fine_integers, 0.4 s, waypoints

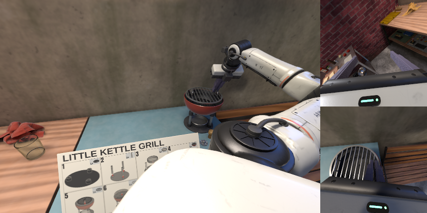R 107 -810 229, 19 -47 -86, -93 -37 0, 5. L 189 527 435, 80 33 -50, 15 -92 -37, 128. Base. Head -65 32. Camera 108 -82 528, 36 -77 -53, -91 -42 0
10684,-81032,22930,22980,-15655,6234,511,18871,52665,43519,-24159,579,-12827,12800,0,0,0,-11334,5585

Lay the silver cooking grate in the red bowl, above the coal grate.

10418,-80936,22530,23025,-15918,6278,0,18949,52663,43516,-24161,577,-12829,12800,1,3,0,-11227,5585
